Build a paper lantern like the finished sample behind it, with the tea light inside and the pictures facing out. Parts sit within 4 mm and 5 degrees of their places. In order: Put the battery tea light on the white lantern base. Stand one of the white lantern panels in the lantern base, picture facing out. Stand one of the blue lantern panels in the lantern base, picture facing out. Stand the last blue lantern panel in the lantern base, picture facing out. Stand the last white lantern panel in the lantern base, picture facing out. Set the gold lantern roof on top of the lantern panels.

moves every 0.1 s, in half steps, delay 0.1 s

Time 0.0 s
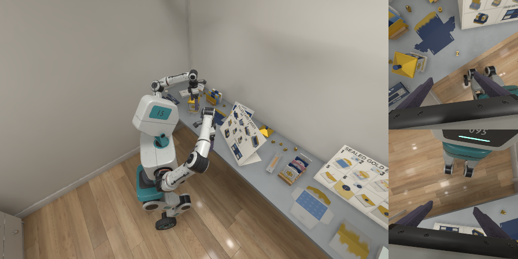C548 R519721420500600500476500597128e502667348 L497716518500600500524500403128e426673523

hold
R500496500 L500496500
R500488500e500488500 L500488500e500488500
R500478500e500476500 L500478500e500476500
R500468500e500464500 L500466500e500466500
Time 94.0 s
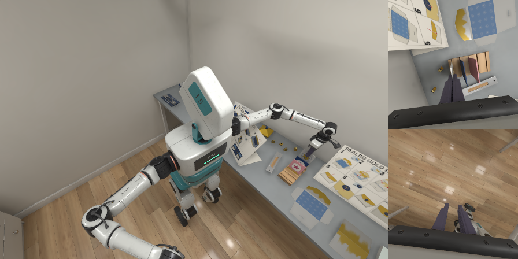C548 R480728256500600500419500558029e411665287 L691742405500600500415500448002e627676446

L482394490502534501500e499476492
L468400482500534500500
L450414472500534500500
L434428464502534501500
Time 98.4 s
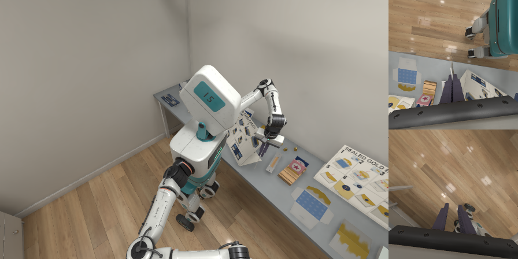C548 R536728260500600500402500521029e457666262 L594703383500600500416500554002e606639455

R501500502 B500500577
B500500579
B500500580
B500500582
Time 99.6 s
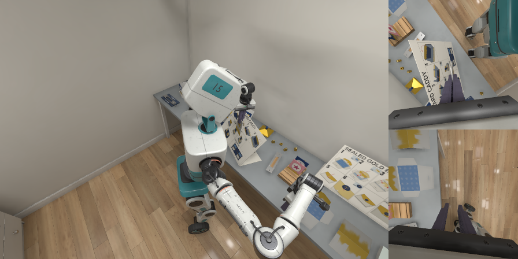C548 R616728321500600500414500449029e558665268 L575703451500600500402500482002e535639511

B500500578
B500500575
B500500571
B500500568
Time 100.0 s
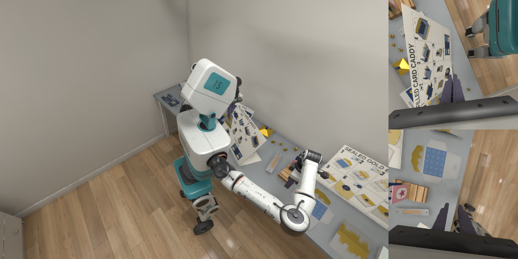C548 R630728351500600500428500430029e586665286 L559703467500600500409500459002e506639517

B500500564
B500500560
B500500556
R501500498 L501498498 B500500551
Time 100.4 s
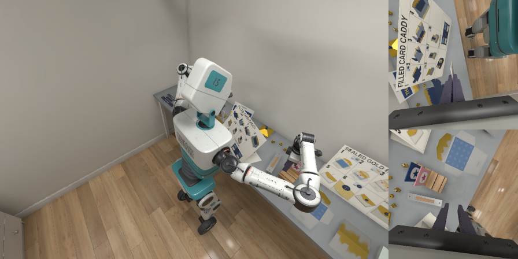C548 R636728376500600500443500418029e605665305 L544703477500600500418500442002e481639515

B500500546
B500500541
B500500535
B500500529
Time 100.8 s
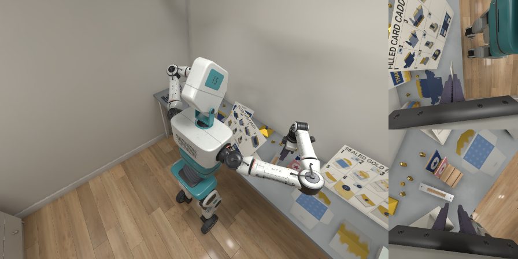C548 R637728395500600500455500411029e616666321 L532703482500600500427500432002e464639511

B500500524
R500500497 B500500518
L502500499 B500500512
hold
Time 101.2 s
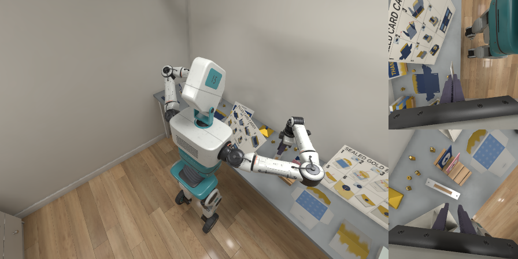C548 R636728404500600500461500408029e621666330 L526703484500600500431500427002e455639508

hold
hold
hold
hold
R528508496500510500500
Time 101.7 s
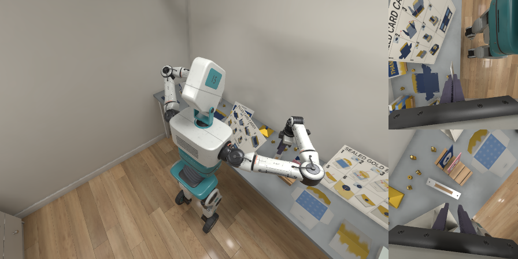C548 R636728404500600500461500408029e622666331 L526703484500600500432500427002e454638508

R559516495500520500500
R582524492500526500500
R597526491500532500500
R604528490500534500500
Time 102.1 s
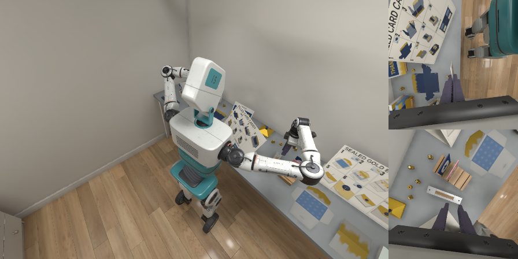C548 R647731403500600500450500414029e623666332 L526703484500600500432500427002e454638508

R607528490499534498500
R605528489500534497500
R599526491500534497500
R581522493500528497500e512498551
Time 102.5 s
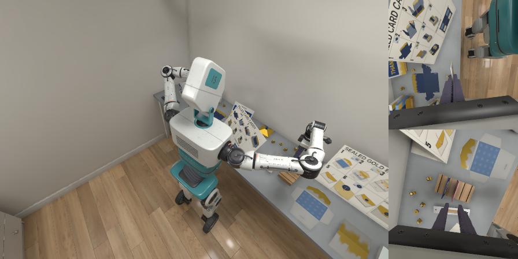C548 R670737401499600500429499429029e626667341 L526703484500600500432500427002e454638508

R560516496500518497500
R533506497500510497500
hold
hold
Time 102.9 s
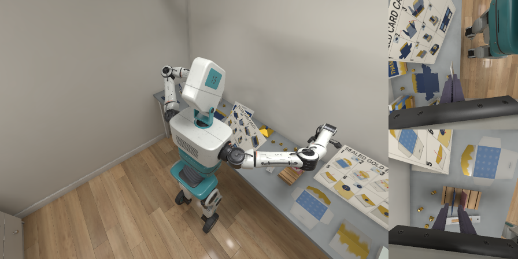C548 R683741400499600500419499441029e627668350 L526703484500600500432500427002e454639508

hold
R500522500
R498544501
R498554501
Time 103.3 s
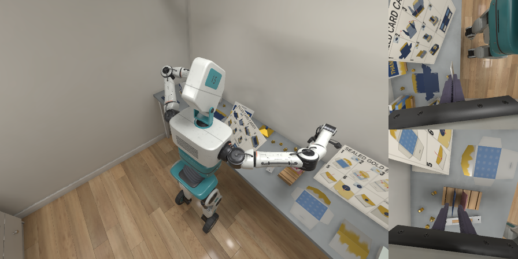C548 R683742400500600500419500441029e628668350 L526703484500600500432500427002e454639508

R500552500
R500546500
R500540500
R500524500
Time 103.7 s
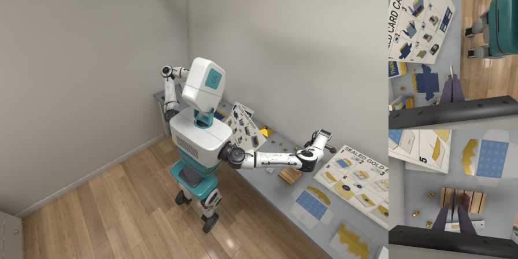C548 R683753400500600500419500441029e628672350 L526703484500600500432500427002e454639508

hold
hold
R500498500500500500471
hold
hold
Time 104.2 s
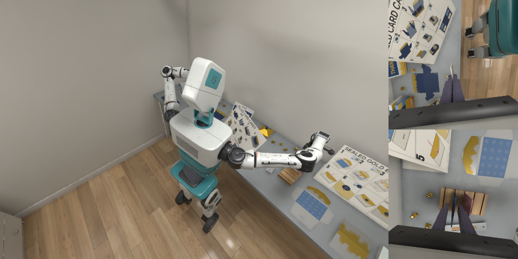C548 R683756400500600500419500441029e628673351 L526703484500600500432500427002e454639508

hold
hold
hold
hold
hold
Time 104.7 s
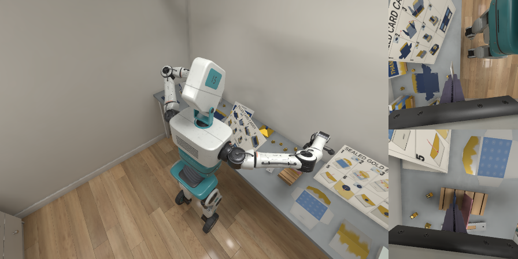C548 R683756400500600500419500441002e628673351 L526703484500600500432500427002e454639508

R500476500
R500452500502498499500
R498434501502488499500
R500428503500478500500
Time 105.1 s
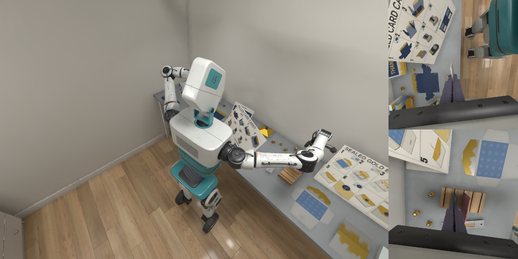C548 R683750400500600500420500440002e628672350 L526703484500600500432500427002e454639508

R498426504498470501500
R498426504500464500500
R498426504500462500500
R497428502500462500500
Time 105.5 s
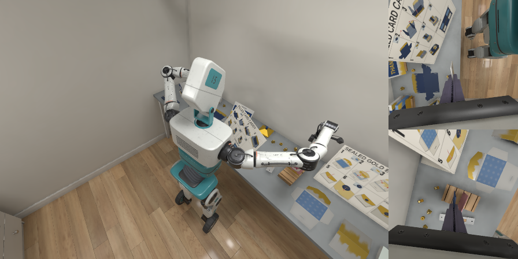C548 R683733401501600501437501422002e627667349 L526703484500600500432500427002e454639508

R496430505500462500500
R496430505500464500500e495468514
R498432504497464500500
R498432504499462498500
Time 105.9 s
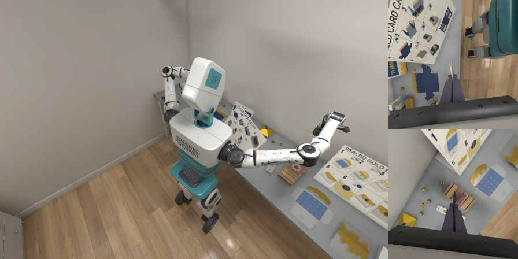C548 R682718401500600501461501408002e626661351 L526703484500600500432500427002e454639508

R495436504500462500500
R494438502500464500500
R494442499500464500500
R492444499500462500500
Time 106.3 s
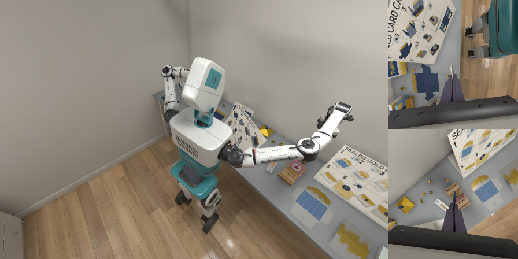C548 R681704402501600501488501401002e625655354 L526703484500600500432500427002e454638508

R488448497500462500500
R486452495500462500500
R485458494498462501500
R482462494498464501500
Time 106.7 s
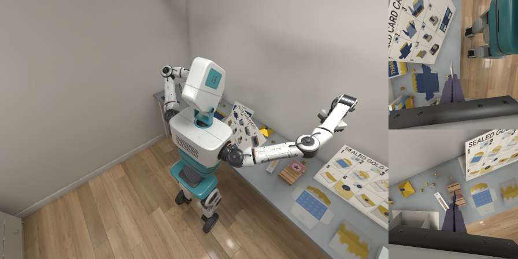C548 R678692401500600501518501402002e624651356 L526703484500600500432500427002e454638508

R481466492500464500500
R479470489500462500500
R476476486500462500500
R473480485500464500500e489488470
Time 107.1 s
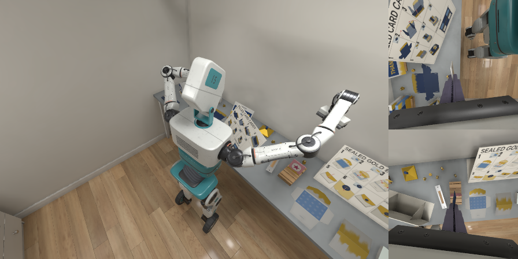C548 R674685399500600501545500411002e622649354 L526703484500600500432500427002e454638508

R471486482500464500500e489486466
R471490482500466500500
R475496484500472500500
R481498489498480501500
